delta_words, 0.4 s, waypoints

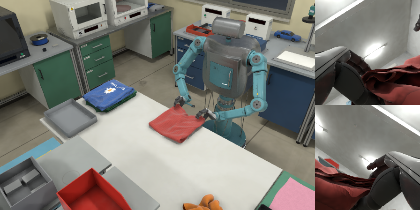R 89 1171 1521, -48 18 -86, -9 -98 -16, 64, tips 15 4 124, 21 103 125, 4 64 125. L 230 1171 1384, -84 18 -51, 15 98 10, 45, tips 15 -5 124, 21 -65 126, 4 -66 125. Base. Camera 1204, -3 60 80, 100 4 0

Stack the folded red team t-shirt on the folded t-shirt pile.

R left 1 down 2 near 1 tipaway 2 tipright 1 close 4t500500500i500501500m500492500 L left 2 down 2 near 2 tipaway 1 tipright 2 close 8t500500500i500510500m500508500 B500500500
